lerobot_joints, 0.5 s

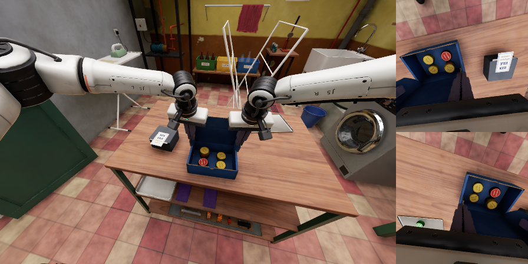R joints 116 23 -125 96 -83 60 65, 538 -122 965, 26 -1 -97, -4 100 -2, 2. L joints 106 21 -111 90 -89 68 60, 549 79 966, 26 -1 -97, 14 99 3, 2. Torso joints 391. Base. Head 6 43. Camera 152 9 1366, 73 8 -68, 11 -99 0
{"right_j1.pos": 115.6, "right_j2.pos": 23.5, "right_j3.pos": -124.7, "right_j4.pos": 96.0, "right_j5.pos": -82.7, "right_j6.pos": 59.6, "right_j7.pos": 64.8, "right_grip.pos": 2, "left_j1.pos": 105.6, "left_j2.pos": 21.2, "left_j3.pos": -111.2, "left_j4.pos": 89.9, "left_j5.pos": -89.1, "left_j6.pos": 68.3, "left_j7.pos": 60.3, "left_grip.pos": 2, "t1.pos": 391.5, "forward.pos": 0.0, "left.pos": 0.0, "turn_left.pos": 0.0, "pan.pos": 6.1, "tilt.pos": 43.1}

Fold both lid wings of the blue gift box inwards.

{"right_j1.pos": 112.8, "right_j2.pos": 25.3, "right_j3.pos": -127.1, "right_j4.pos": 117.2, "right_j5.pos": -120.6, "right_j6.pos": 61.0, "right_j7.pos": 109.0, "right_grip.pos": 3, "left_j1.pos": 106.3, "left_j2.pos": 23.6, "left_j3.pos": -119.3, "left_j4.pos": 112.5, "left_j5.pos": -121.2, "left_j6.pos": 63.6, "left_j7.pos": 101.1, "left_grip.pos": 3, "t1.pos": 391.8, "forward.pos": 0.1, "left.pos": 0.0, "turn_left.pos": 0.0, "pan.pos": 6.0, "tilt.pos": 43.1}
